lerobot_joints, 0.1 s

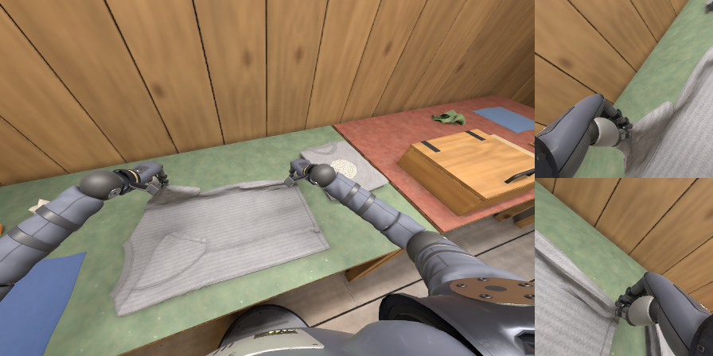R joints 26 41 -37 103 19 -56 38, 600 -229 865, 24 3 -97, 97 9 24, 0, tips 15 39 125, 22 52 126, 5 50 126, -13 47 122, -28 49 109. L joints 43 55 -49 106 41 -52 26, 605 262 939, 24 2 -97, -92 33 -22, 0, tips 13 -40 125, 21 -52 126, 3 -50 126, -13 -47 122, -28 -49 109. Torso joints 717. Base. Head -12 48. Camera 128 -16 1427, 65 -14 -74, -21 -98 0
{"right_j1.pos": 26.0, "right_j2.pos": 40.8, "right_j3.pos": -36.7, "right_j4.pos": 103.2, "right_j5.pos": 19.1, "right_j6.pos": -55.9, "right_j7.pos": 38.0, "right_grip.pos": 0, "right_thumb_x.pos": 15.4, "right_thumb_y.pos": 39.5, "right_thumb_z.pos": 125.3, "right_index_x.pos": 22.4, "right_index_y.pos": 52.1, "right_index_z.pos": 126.2, "right_middle_x.pos": 5.0, "right_middle_y.pos": 49.5, "right_middle_z.pos": 125.7, "right_ring_x.pos": -12.6, "right_ring_y.pos": 47.1, "right_ring_z.pos": 122.0, "right_little_x.pos": -27.8, "right_little_y.pos": 49.0, "right_little_z.pos": 109.2, "left_j1.pos": 43.1, "left_j2.pos": 55.4, "left_j3.pos": -48.6, "left_j4.pos": 105.5, "left_j5.pos": 41.3, "left_j6.pos": -52.3, "left_j7.pos": 25.8, "left_grip.pos": 0, "left_thumb_x.pos": 13.4, "left_thumb_y.pos": -40.2, "left_thumb_z.pos": 125.4, "left_index_x.pos": 21.4, "left_index_y.pos": -51.7, "left_index_z.pos": 126.1, "left_middle_x.pos": 2.6, "left_middle_y.pos": -50.0, "left_middle_z.pos": 125.9, "left_ring_x.pos": -12.6, "left_ring_y.pos": -46.9, "left_ring_z.pos": 121.5, "left_little_x.pos": -27.9, "left_little_y.pos": -49.3, "left_little_z.pos": 109.0, "t1.pos": 717.4, "forward.pos": 0.0, "left.pos": 0.0, "turn_left.pos": 0.0, "pan.pos": -11.9, "tilt.pos": 48.0}

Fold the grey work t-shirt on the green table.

{"right_j1.pos": 23.5, "right_j2.pos": 41.8, "right_j3.pos": -35.7, "right_j4.pos": 106.2, "right_j5.pos": 16.2, "right_j6.pos": -54.8, "right_j7.pos": 39.8, "right_grip.pos": 0, "right_thumb_x.pos": 19.2, "right_thumb_y.pos": 76.8, "right_thumb_z.pos": 106.3, "right_index_x.pos": 18.3, "right_index_y.pos": 28.7, "right_index_z.pos": 115.1, "right_middle_x.pos": 5.0, "right_middle_y.pos": 40.0, "right_middle_z.pos": 120.5, "right_ring_x.pos": -12.6, "right_ring_y.pos": 47.9, "right_ring_z.pos": 122.0, "right_little_x.pos": -27.7, "right_little_y.pos": 49.5, "right_little_z.pos": 109.2, "left_j1.pos": 39.9, "left_j2.pos": 59.0, "left_j3.pos": -47.0, "left_j4.pos": 112.6, "left_j5.pos": 37.3, "left_j6.pos": -52.2, "left_j7.pos": 30.2, "left_grip.pos": 0, "left_thumb_x.pos": 19.5, "left_thumb_y.pos": -77.6, "left_thumb_z.pos": 106.2, "left_index_x.pos": 18.7, "left_index_y.pos": -28.9, "left_index_z.pos": 115.2, "left_middle_x.pos": 4.8, "left_middle_y.pos": -39.4, "left_middle_z.pos": 119.9, "left_ring_x.pos": -12.6, "left_ring_y.pos": -47.5, "left_ring_z.pos": 121.2, "left_little_x.pos": -27.5, "left_little_y.pos": -49.5, "left_little_z.pos": 109.0, "t1.pos": 717.4, "forward.pos": 0.0, "left.pos": 0.0, "turn_left.pos": 0.0, "pan.pos": -11.9, "tilt.pos": 48.0}
